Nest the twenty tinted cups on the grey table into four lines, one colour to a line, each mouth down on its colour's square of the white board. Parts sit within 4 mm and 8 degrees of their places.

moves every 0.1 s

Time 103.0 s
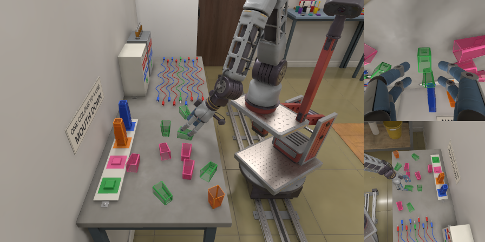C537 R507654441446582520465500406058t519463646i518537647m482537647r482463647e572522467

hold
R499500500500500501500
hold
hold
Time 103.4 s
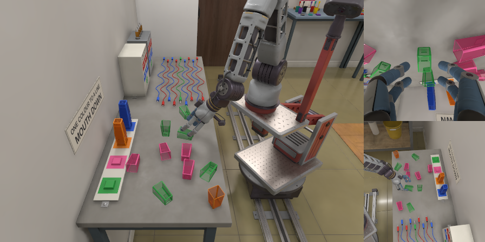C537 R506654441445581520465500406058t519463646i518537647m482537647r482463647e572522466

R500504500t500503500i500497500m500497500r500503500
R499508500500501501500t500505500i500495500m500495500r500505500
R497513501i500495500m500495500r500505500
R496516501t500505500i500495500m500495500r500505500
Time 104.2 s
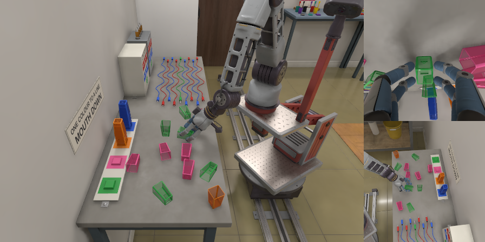C537 R504663442445581521464500407037t519474646i518527647m482527647r482473647e566527459

Rt500505500i500495500m500495500r500506500
R500501500t500505500i500495500m500495500r500502500
Rt499500500i500495500m500500499r500500499
Rt500502499i500495498m500495498r500506498
Rt500505499i500493498m500492498r500510498
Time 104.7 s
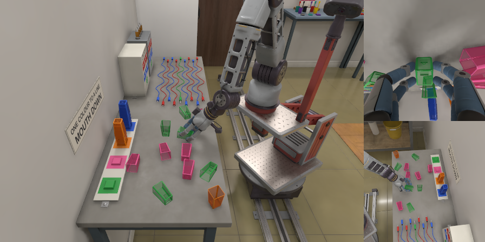C537 R504664442445581521464500407032t518476647i518524647m482526647r482474647e565527459

Ri500494498r500509498
hold
hold
R500492500t500504498
R499482500
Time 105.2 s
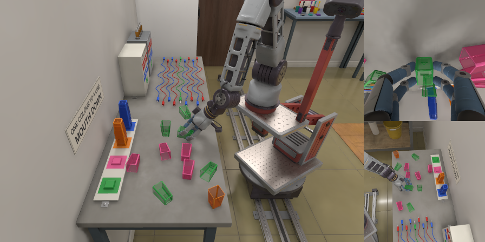C537 R504662442445581521464500407030t518477646i518523647m482526647r482475647e566527460

R498471499502496500500
R495466496506490499500
R489465488513481498500
R481469481519472497500
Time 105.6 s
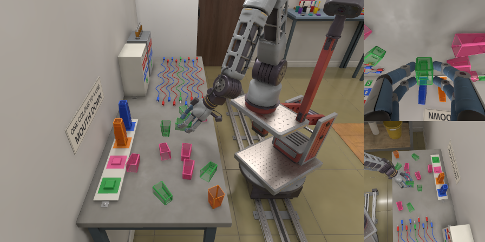C537 R500648438442579520484513402030t518477646i518523647m482526647r482475647e573521467

R475475475523467497500
R472481473524465498500
R471486471525465498500
R471487471526466498500
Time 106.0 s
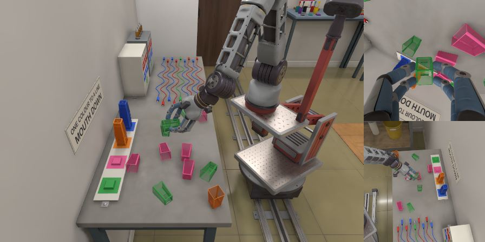C537 R488640427436575517532545417030t518477646i518523647m482526647r482475647e571522466

R470491470526466499500
R469492470527466500500
R468494469528467500500
R469496469528468500500
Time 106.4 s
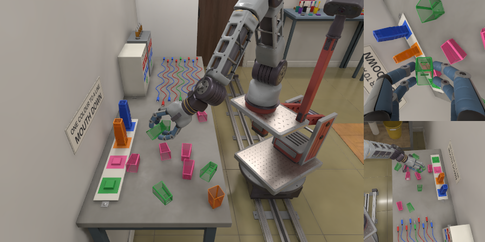C537 R475637414430570514563569464030t518477646i518523647m482526647r482475647e565527459

R469498469528468500500
R468499469529468501500
R468500469530469501500
R469502469530470501500
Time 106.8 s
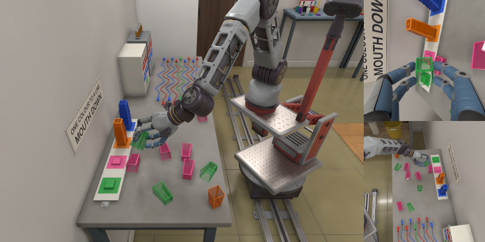C537 R461636401425566510566571525030t518477646i518523647m482526647r482475647e558535451

R469503469531470502500
R469505469531471503500
R470507470532471503500
R470510471532472503500
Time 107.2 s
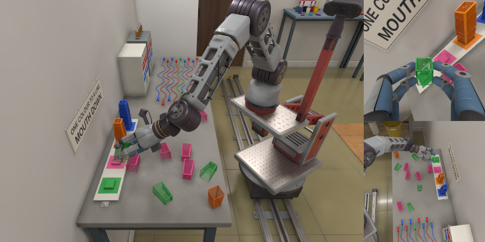C537 R448639388420560506542548578030t518477646i518523647m482526647r482475647e551545443

R471513472533472503500
R473517474533473504500
R479522479529477504500
R485526485524482504500
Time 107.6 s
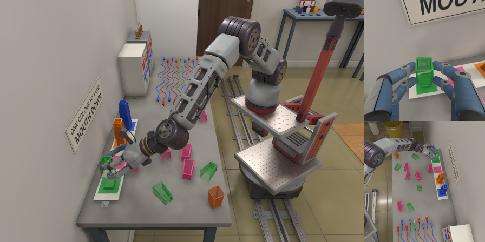C537 R438647378416554503508508599030t518477646i518523647m482526647r482475647e543558435

R492525493514489502500
R498521498
R500511500
hold
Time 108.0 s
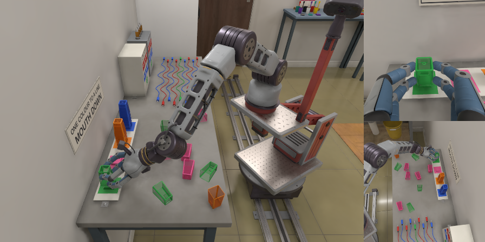C537 R436654376415553502502500600030t518477646i518523647m482526647r482475647e541565432

hold
hold
R501503500501500501500
R502507500
R502511500
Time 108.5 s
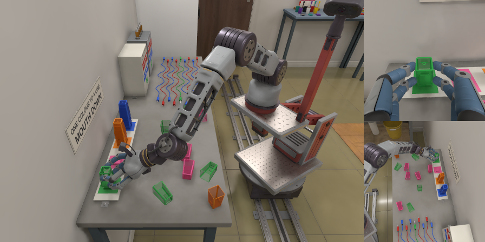C537 R437655376415553502502499600030t518477646i518523647m482526647r482475647e541565432

R501511500
R500510500
R500507500
hold
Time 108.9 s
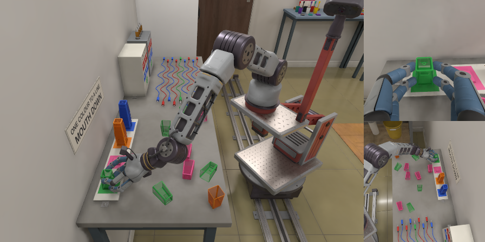C537 R437659376415553502502499600030t518477646i518523647m482526647r482475647e540568431

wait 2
R500501500t500502499i500497499m500496499r500504499
Rt500499500i500499500m500499500r500501500
Ri500501500m500501500r500499500
hold
Rt500499500i500501500m500501500r500499500
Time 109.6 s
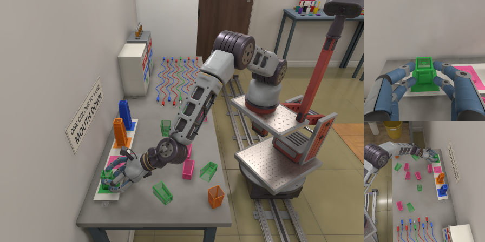C537 R437659376415553502502499600033t518476646i518525647m482527647r482474647e540568431

Ri500501500m500501500r500499500
Rt500495500i500505500m500505500r500495500
Rt500491500i500509500m500508500r500492500
Rt500489501i500511500m500510500r500490500
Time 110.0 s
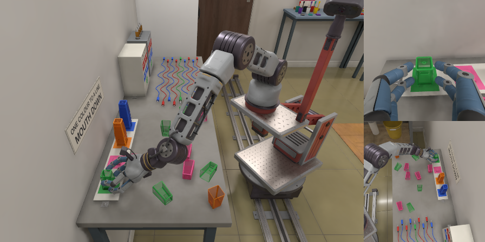C537 R437660376415553502502499600046t518469646i518531647m482532647r482468647e540568431

R501498500m500506500
R503494500t500496500
R509488499500502499500
R516483497499505497500
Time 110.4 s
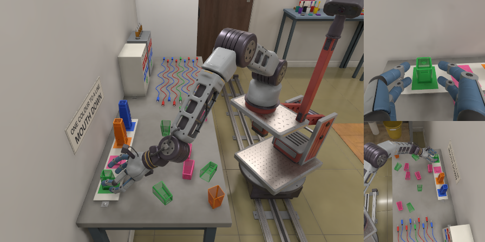C537 R439656376416553504504499600057t518463647i518536647m482537647r482463647e541566431

R526481493497511494500
R536485489495518490500
R545490484494524488500
R551494482494527486500
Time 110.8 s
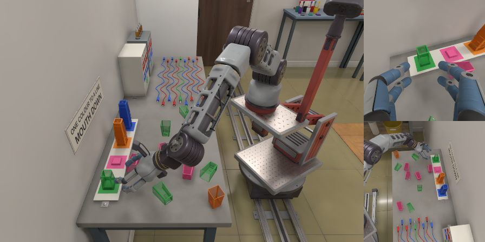C537 R456651372427565521531505595058t518463647i518537647m482537647r482463647e548563427

R554497481493528485500
R554498481493528484500
R549502483494527485500
R542504486494524487500
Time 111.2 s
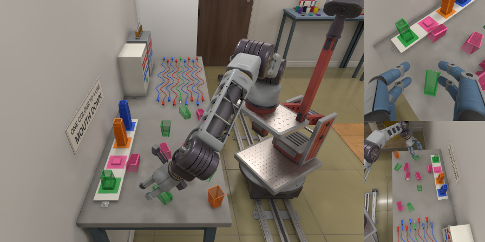C537 R478651364454581537566503575058t518463647i518537647m482537647r482463647e553570420

R529507491496519490500
R515511497497513493500
R506511500499507496500
hold
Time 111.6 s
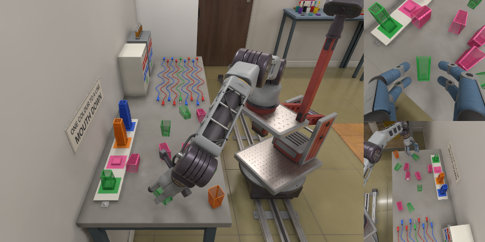C537 R485654363468586540577499564058t518463647i518537647m482537647r482463647e552577417

R500502500
hold
hold
hold
R498503500499501500500t500502500i500498500m500498500r500502500
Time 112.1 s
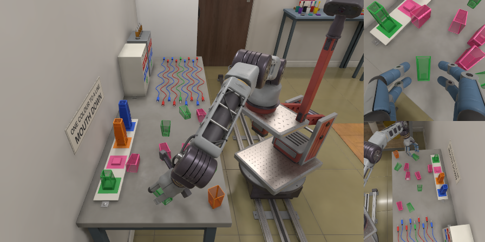C537 R484655363468586540577499564058t518463647i518537647m482537647r482463647e552577416

R497507501t500505500i500495500m500495500r500505500
R496513502500501500500
R496516503t500505500i500495500m500495500r500505500
R497517503t500505500i500495500m500494500r500505500
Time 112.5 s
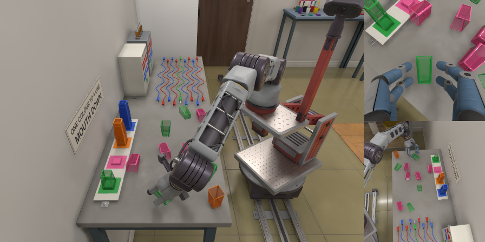C537 R483660364468586540578499562048t518468647i518532647m482532647r482467647e550580416

R498514503t500505500i500495500m500494500r500505500
R499511502t500505500i500495500m500494500r500506500
R499507501t500505500i500494500m500494500r500506500
Rt500505500i500494500m500494500r500506500
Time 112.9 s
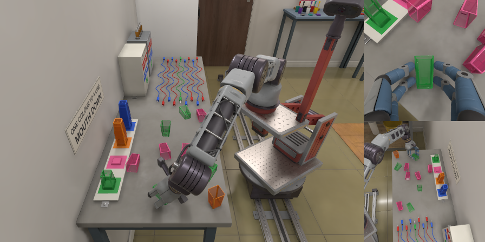C537 R482664365468586540578499562037t518474647i518527647m482525647r482474647e550581416

Rt501500500i500499500m500494500r500506500
Rt500499500m500499500r500506500
Rt500504499i500495498m500495498r500504498
Rt500507498i500490497m500492497r500508497
